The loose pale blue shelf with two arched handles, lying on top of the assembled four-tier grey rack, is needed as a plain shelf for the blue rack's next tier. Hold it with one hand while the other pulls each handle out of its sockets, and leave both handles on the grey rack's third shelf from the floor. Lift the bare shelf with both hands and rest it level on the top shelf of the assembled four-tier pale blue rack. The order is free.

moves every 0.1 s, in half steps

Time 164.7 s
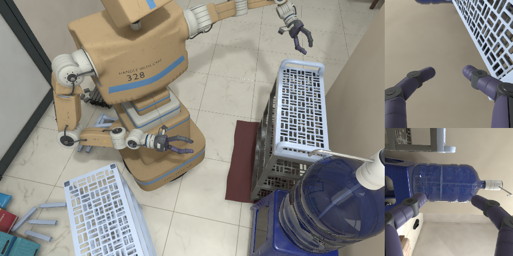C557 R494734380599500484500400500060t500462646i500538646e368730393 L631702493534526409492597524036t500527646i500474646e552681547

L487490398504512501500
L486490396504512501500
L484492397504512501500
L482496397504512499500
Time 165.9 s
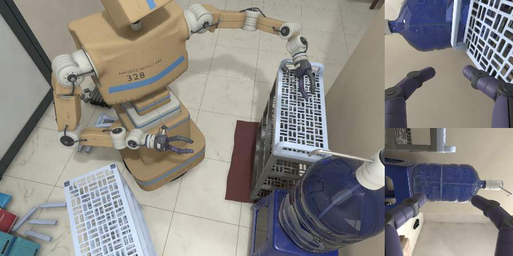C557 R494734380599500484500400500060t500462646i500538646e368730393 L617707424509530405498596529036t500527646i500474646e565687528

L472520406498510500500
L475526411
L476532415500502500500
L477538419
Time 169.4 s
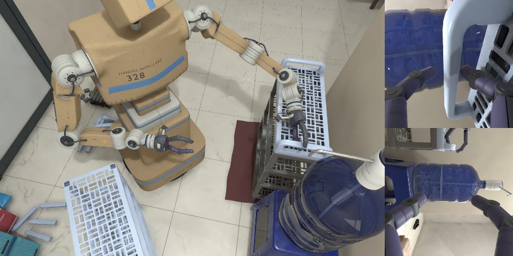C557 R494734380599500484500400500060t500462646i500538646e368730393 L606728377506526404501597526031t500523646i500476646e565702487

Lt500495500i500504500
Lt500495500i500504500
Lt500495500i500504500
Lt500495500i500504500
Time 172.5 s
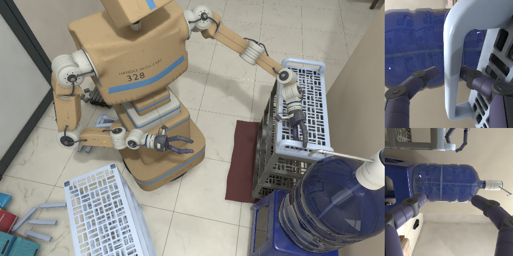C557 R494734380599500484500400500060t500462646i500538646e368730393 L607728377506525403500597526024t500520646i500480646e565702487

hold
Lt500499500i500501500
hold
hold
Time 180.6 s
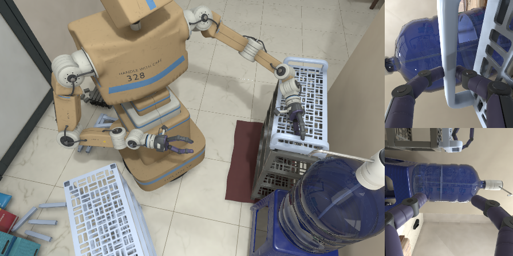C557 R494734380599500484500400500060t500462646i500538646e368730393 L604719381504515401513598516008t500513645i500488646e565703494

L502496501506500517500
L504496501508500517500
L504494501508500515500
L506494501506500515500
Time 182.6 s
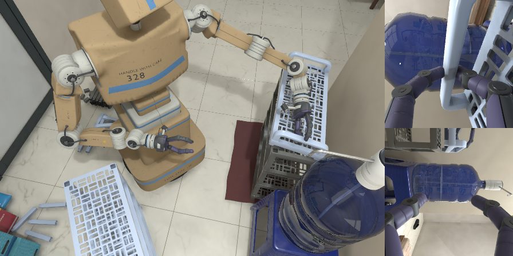C557 R494734380599500484500400500060t500462646i500538646e368730393 L605719380492526404482595527008t500513645i500488645e569694485

L456494504500516498500
L449494504500514498500
L445496503500514498500
L443496501498514499500
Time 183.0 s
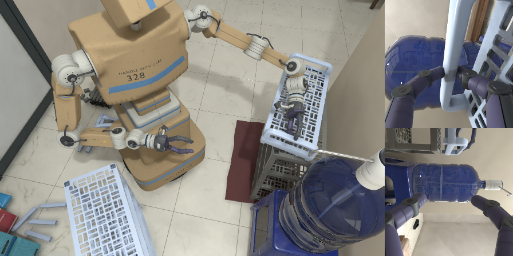C557 R494734380599500484500400500060t500462646i500538646e368730393 L595719381482526405487595529008t500513645i500488645e569696488

L442496499498512499500
L441496493500510498500
L442496489499510496500
L443496485499510496500
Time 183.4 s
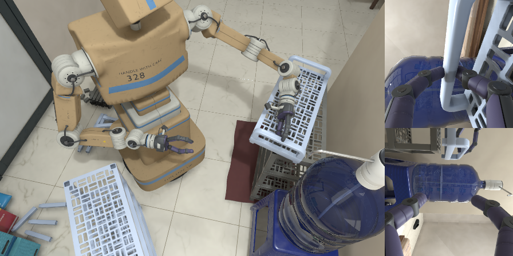C557 R494734380599500484500400500060t500462646i500538646e368730393 L584719379476525406490595528008t500513645i500488645e567700490

L442496481500510498500i500529484
L444498480500510498500
L444498480497510497500
L444496478497508497500
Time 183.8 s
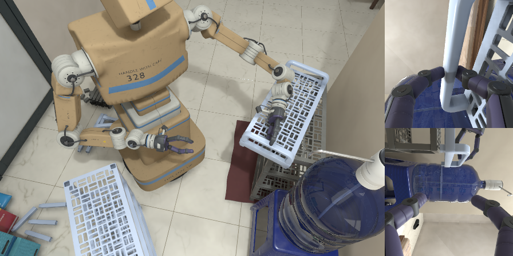C557 R494734380599500484500400500060t500462646i500538646e368730393 L571719375469525408495596527009t500513645i500488645e565703487

L444496478500508498500
L445496476500508498500
L449496475499506496500
L448496471500504498500
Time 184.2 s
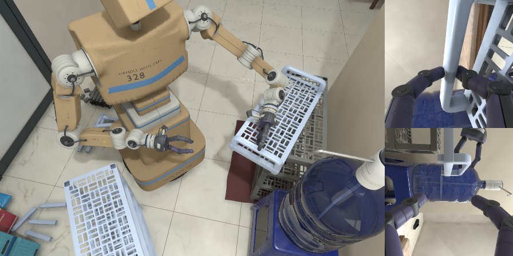C557 R494734380599500484500400500060t500462646i500538646e368730393 L559719369465524410499596526009t500513645i500488645e562706483

L450496471500504500500e492504473
L448496471500506500500
L450496471
L450496471500504500500
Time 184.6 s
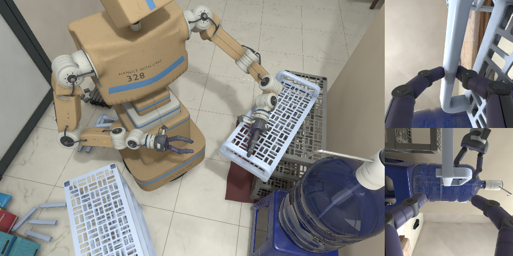C557 R494734380599500484500400500060t500462646i500538646e368730393 L549719362462524411500597526009t500513645i500488645e560707478

L450496469500506500500
L450498471
L450498471502504500500
L455496474
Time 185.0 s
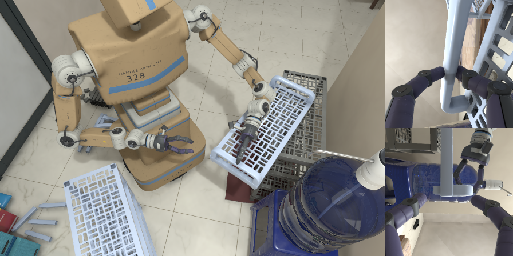C557 R494734380599500484500400500060t500462646i500538646e368730393 L539719356459524412500597526009t500513645i500488645e556708471

L459496475502504500500
L462496478
L465498481500502500500
L479498490
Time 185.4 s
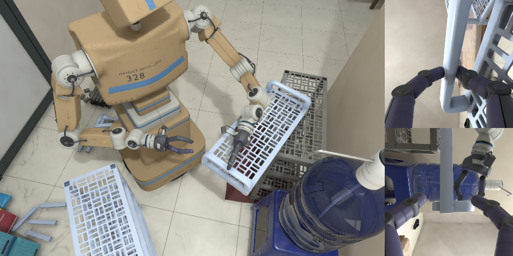C557 R494734380599500484500400500060t500462646i500538646e368730393 L530719350457524413501597526009t500513645i500488645e553709465

hold
hold
hold
hold
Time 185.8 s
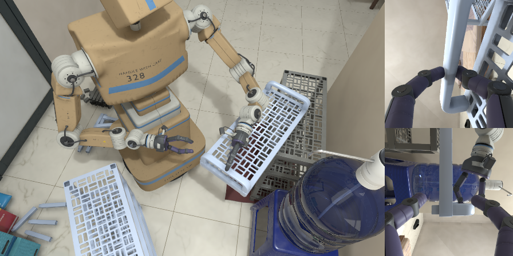C557 R494734380599500484500400500060t500462646i500538646e368730393 L529719349457524413501597526009t500513645i500488645e553709465

L500496502
L502496501
Lt500477487i500529485
hold
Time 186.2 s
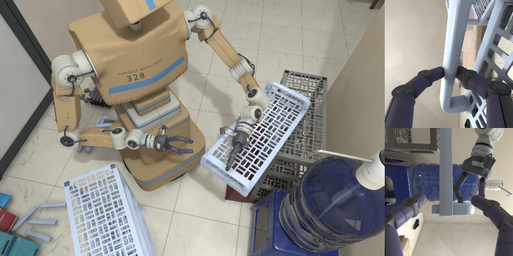C557 R494734380599500484500400500060t500462646i500538646e368730393 L529719349457524413501597526009t500513645i500488645e553709465

L499498502
hold
hold
hold
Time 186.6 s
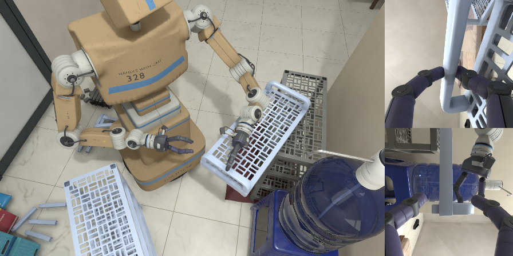C557 R494734380599500484500400500060t500462646i500538646e368730393 L529719349457524413501597526009t500513645i500488646e553709465

hold
hold
hold
hold
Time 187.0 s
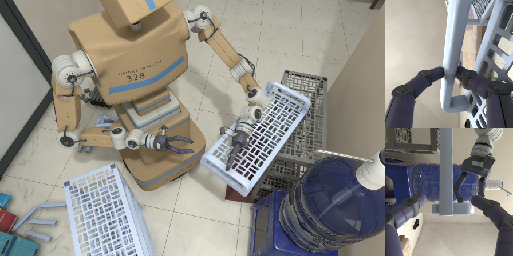C557 R494734380599500484500400500060t500462646i500538646e368730393 L529719349457524413501597526009t500513645i500488646e553709465

hold
hold
hold
hold
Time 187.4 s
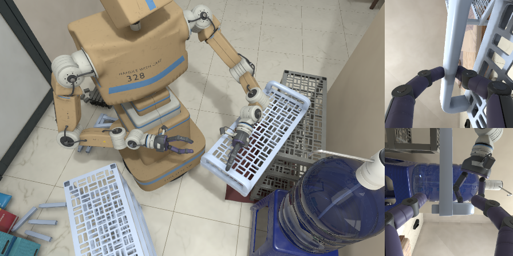C557 R494734380599500484500400500060t500462646i500538646e368730393 L529719349457524413501597526009t500513645i500488646e553709465

hold
hold
hold
hold
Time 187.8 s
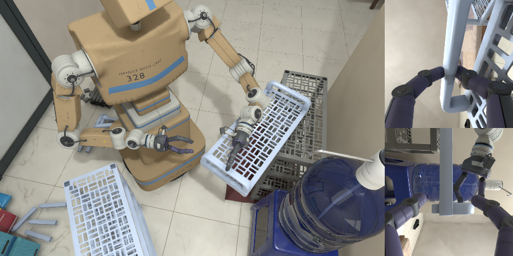C557 R494734380599500484500400500060t500462646i500538646e368730393 L529719349457524413501597526009t500513645i500488646e553709465

Re502496489
Re503492479
Re506490472
R524498513
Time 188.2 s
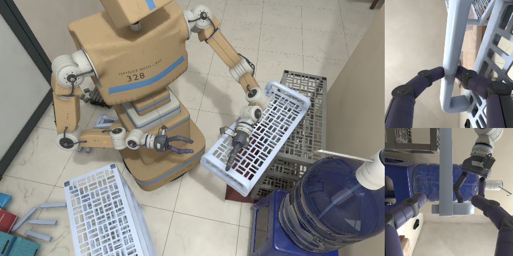C557 R494734380599500484500400500060t500462646i500538646e369729390 L529719349457524413501597526009t500513645i500488646e553709465

R556498528
R574498536
R579500539e582514518
R574500536500498502500e577508515 L499496502
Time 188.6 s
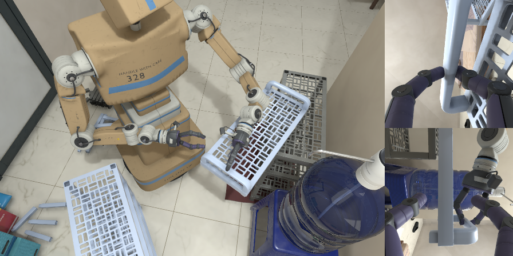C557 R509734387599499484499400500060t500462646i500538646e383733394 L529719349457524413501597526009t500513645i500488646e553709465

R571498531e573504516
R564498520
R561498508
R555498499
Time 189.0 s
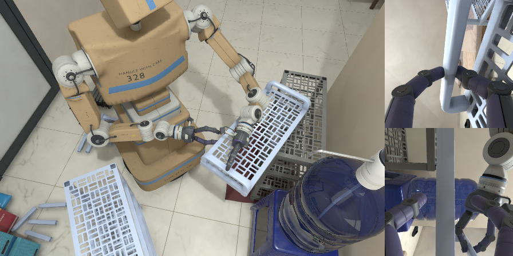C557 R524735392599500485500400500060t500462646i500538646e398733397 L529719350457524413501597526009t500513645i500488646e553709465

R552496494
R552496492
R552498492
R550496493
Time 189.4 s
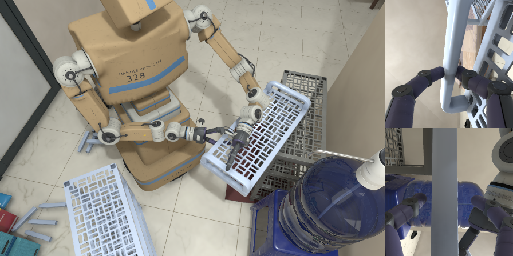C557 R534735390599500485500400500060t500462646i500538646e410730398 L529719350457524413501597526009t500513645i500488646e553709465

R550496493
R536496494 Lt500476487i500528486
hold
R498496500
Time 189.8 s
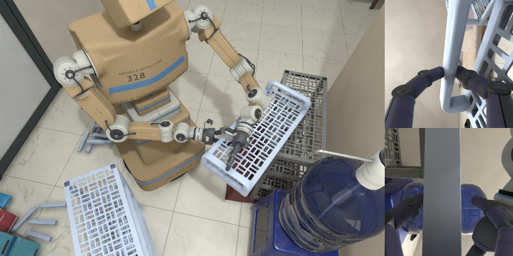C557 R544734389599500485500400500060t500462646i500538646e418727399 L529719350457524413501597526009t500513645i500488646e553709465

hold
hold
Rt500505500i500495500
hold
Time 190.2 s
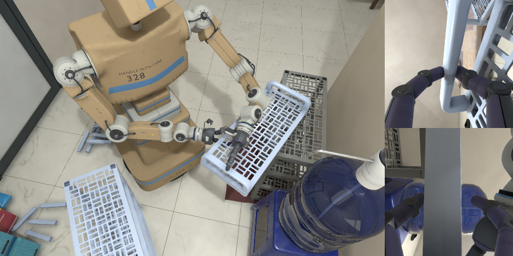C557 R543735389599500485500400500060t500462646i500538646e418727399 L529719350457524413501597526009t500513645i500488646e553709465

Rt500505500i500495500
Rt500505500i500495500
Rt500505500i500495500
Rt500505500i500495500
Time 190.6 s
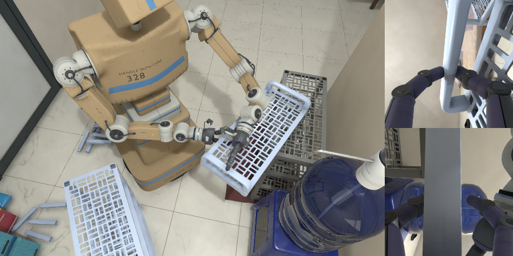C557 R543735389599500485500400500045t500469646i500531646e418727399 L529719350457524413501597526009t500513645i500488646e553709465

Rt500505500i500495500
Rt500505500i500495500
Rt500505500i500495500
Rt500505500i500495500
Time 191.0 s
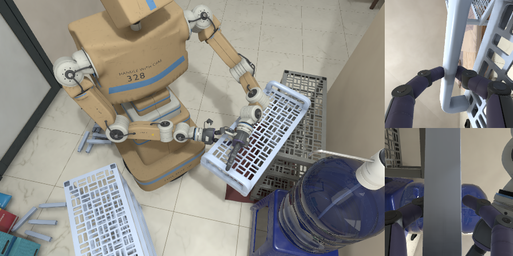C557 R543735389599500485500400500035t500475646i500526646e418727399 L529719350457524413501597526009t500513645i500488646e553709465

Rt500505500i500495500
Rt500505500i500495500
Rt500505500i500495500
Rt500505500i500495500
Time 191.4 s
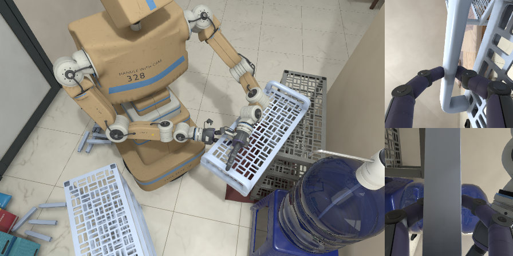C557 R543735389599500485500400500021t500482646i500520646e418727399 L529719350457524413501597526009t500513645i500488646e553709465

Rt500505500i500495500
Rt500505500i500495500
Rt500505500i500495500
Rt500505500i500495500
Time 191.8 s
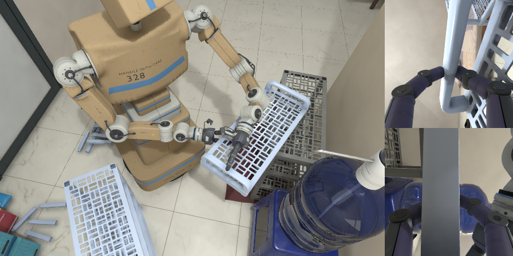C557 R543735389599500485500400500011t500488646i500515647e418727399 L529719350457524413501597526009t500513645i500488646e553709465

Rt500505500i500498500
Rt500505500i500501500
Rt500504498i500492497
Rt500514492i500475488
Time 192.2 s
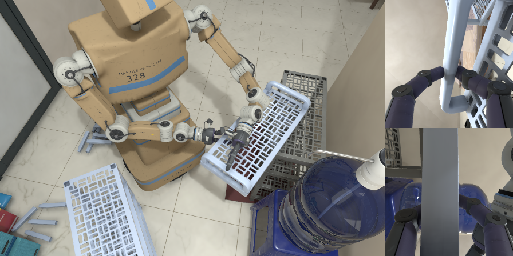C557 R543735389599500485500400500003t500494646i500513647e418727399 L529719350457524413501597526009t500513645i500488646e553709465

Rt500524483i500460474
Rt500529479i500457467
Rt500528480
Rt500528480i500457467
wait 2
Lt500483491i500520491
Lt500495498i500506498
Lt500501500i500499500
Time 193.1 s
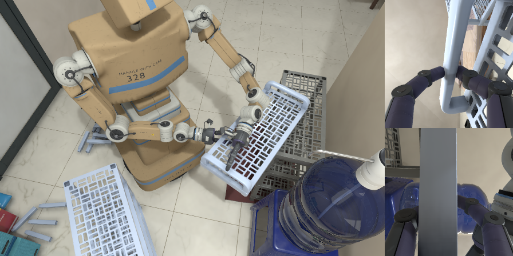C557 R543735389599500485500400500000t500496644i500510646e418727399 L529719350457524413501597526011t500515646i500488646e553709465

L498496500500500498500t500503500i500497500
Lt500504499i500494500
Lt500507500i500491501
Lt500507500
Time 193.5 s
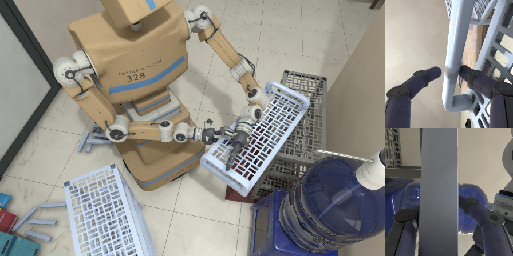C557 R543735389599500485500400500000t500496644i500510646e418727399 L529719349457524413502597525024t500522646i500481646e553709465

hold
Lt500501500
Lt500498500
hold
hold
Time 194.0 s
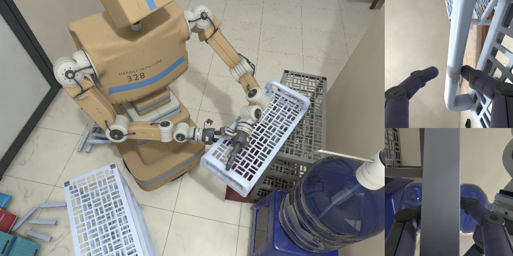C557 R543735389599500485500400500000t500496644i500510646e418727399 L529719349457524413502597526028t500523646i500478647e553709465

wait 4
L496496501
hold
hold
hold
L513492520i500501499
L527488537502500501500t500496499i500508498
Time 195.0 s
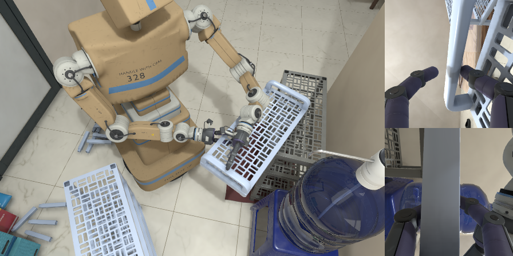C557 R543735389599500485500400500000t500496644i500510646e418727399 L531719351457524413502597526028t500523646i500478647e554709467

L527488535504500507500t500489497i500518494
R498496500 L518490525507498513500t500481493i500528488
L511494512512498518500t500498501i500500502
L506498501516496523500t500502504i500494506
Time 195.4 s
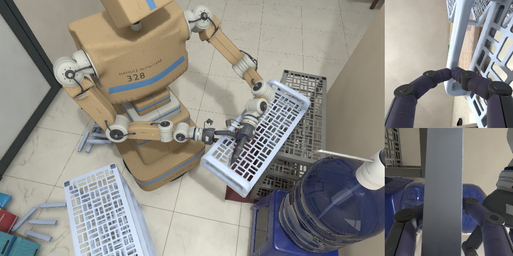C557 R543735389599500485500400500000t500496644i500510646e418727399 L535717356456525414493595531000t500510643i500496641e556708470

L503498497516496525500i500494506
L501498498516496523500t500498501i500501502
L501498498516496525500t500495500i500505500
L501498498516496525500t500494500i500506500
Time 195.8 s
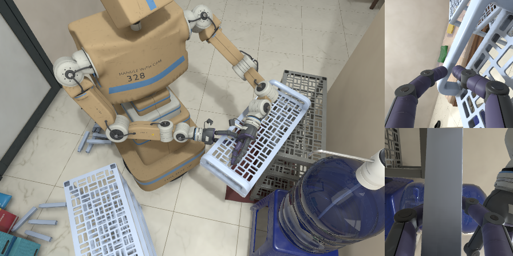C557 R543735389599500485500400500000t500496644i500510646e418727399 L536718356454526415474587542003t500511646i500491647e556707468

L503498497516494523500t500495500
L501500498516494523500t500498499i500503499
L501498498516496523500t500489494i500517491
L503498497516496525500t500486493i500521489
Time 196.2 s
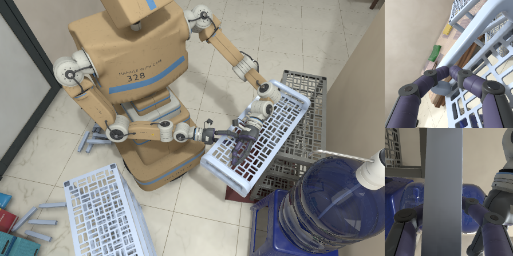C557 R543735389599500485500400500000t500496644i500510646e418727399 L537718355452528417457575550000t500507646i500495646e556706465

L503500497516496525500t500493498i500510496
L501500498516496525500t500497499i500504498
L501498498516494523500t500498499i500504498
L501498498516494523500
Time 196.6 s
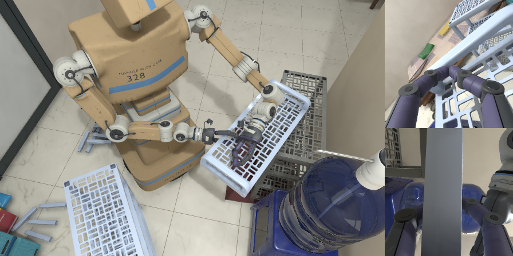C557 R543735389599500485500400500000t500496644i500510646e418727399 L539719354450528418442559556000t500507646i500495647e555704462

L501498498516496525500
L501498498516496525500
Rt500527481i500456466 L501498498516496523500i500504498
L501498498516494523500
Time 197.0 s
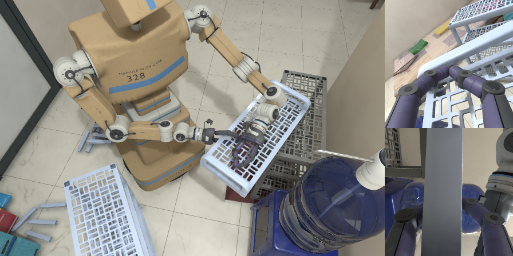C557 R543735389599500485500400500000t500496644i500510646e418727399 L539719353447528420431540560000t500508646i500495647e555702459

L501500498516494525500
L501500498516496525500t500498498
L501498498514496524500
L502498500516496523500t500498499
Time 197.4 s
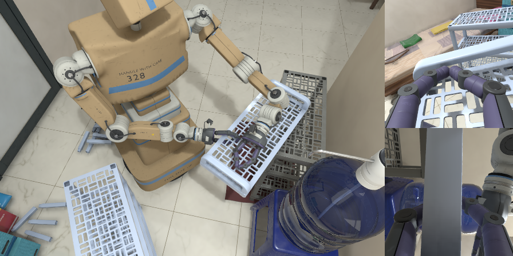C557 R543735389599500485500400500000t500496644i500510646e418727399 L540720353445527421423519561000t500508645i500495646e554699456

L502498500516496523500
L500498498516494523500
L498496500509496514500
L499496502
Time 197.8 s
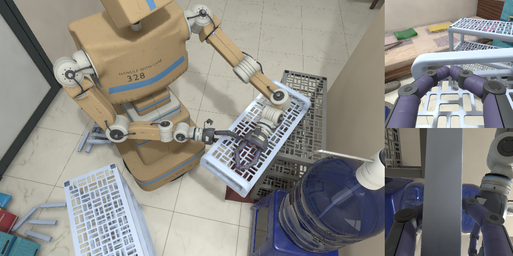C557 R543735389599500485500400500000t500496644i500510646e418727399 L541720352443526422419501559000t500508645i500495646e554696453

hold
hold
hold
hold
L495496503
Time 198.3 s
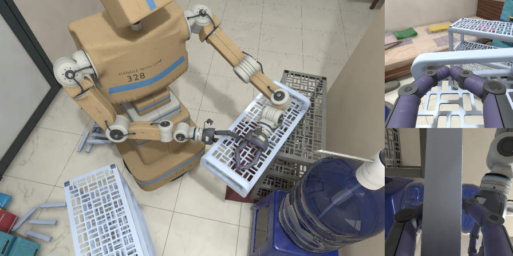C557 R543735389599500485500400500000t500496644i500510646e418727399 L542720352443526422419501559000t500508646i500495646e554695453

hold
L495496503
hold
hold
L488508494502502501500t500498499
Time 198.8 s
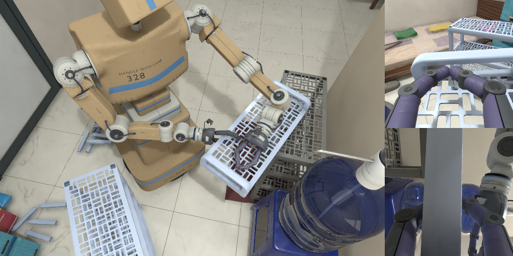C557 R543735389599500485500400500000t500496644i500510646e418727399 L541720352443526422419501559000t500508646i500495646e554696453

L480522484507502503500
L477526481509502502500
L479524480509500502500
L483516479
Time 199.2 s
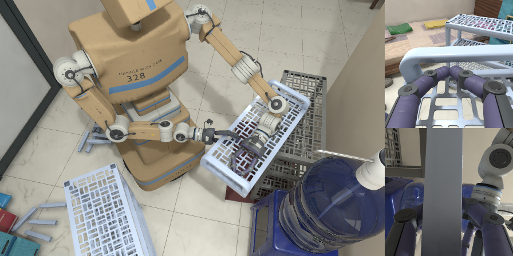C557 R543735389599500485500400500000t500496644i500510646e418727399 L538726348441528424420496561000t500508645i500495646e550686443

L479514480
L475512479502500500500
L474508475
L474506475
